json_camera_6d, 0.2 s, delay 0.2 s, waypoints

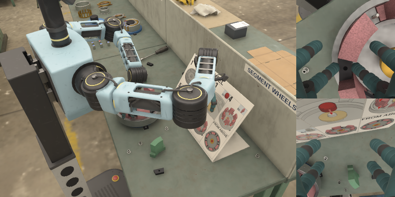R 228 20 1046, 7 76 65, 23 62 -75, 66, tips 19 -41 131, 19 41 131, -19 41 131, -19 -41 131. L -87 60 1191, -19 71 68, 18 -66 73, 64, tips 19 40 131, 19 -39 131, -19 -16 131, -19 16 131. Base. Camera 919, -7 -75 -65
{"right": {"position": [0.228, 0.020, 1.046], "rotation": [0.971, -0.203, 0.127, 0.228, 0.622, -0.749], "gripper": 0.066, "thumb": [0.019, -0.041, 0.131], "index": [0.019, 0.041, 0.131], "middle": [-0.019, 0.041, 0.131], "ring": [-0.019, -0.041, 0.131]}, "left": {"position": [-0.087, 0.060, 1.191], "rotation": [-0.965, -0.261, -0.002, 0.176, -0.655, 0.734], "gripper": 0.064, "thumb": [0.019, 0.040, 0.131], "index": [0.019, -0.039, 0.131], "middle": [-0.019, -0.016, 0.131], "ring": [-0.019, 0.016, 0.131]}, "base": [0.000, 0.000, 0.000]}

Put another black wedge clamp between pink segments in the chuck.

{"right": {"position": [0.228, 0.020, 1.046], "rotation": [0.971, -0.204, 0.127, 0.228, 0.621, -0.750], "gripper": 0.066, "thumb": [0.019, -0.041, 0.131], "index": [0.019, 0.041, 0.131], "middle": [-0.019, 0.041, 0.131], "ring": [-0.019, -0.041, 0.131]}, "left": {"position": [-0.087, 0.066, 1.196], "rotation": [-0.967, -0.255, -0.002, 0.172, -0.657, 0.734], "gripper": 0.064, "thumb": [0.019, 0.040, 0.131], "index": [0.019, -0.039, 0.131], "middle": [-0.019, -0.011, 0.130], "ring": [-0.019, 0.012, 0.130]}, "base": [0.000, 0.000, 0.000]}
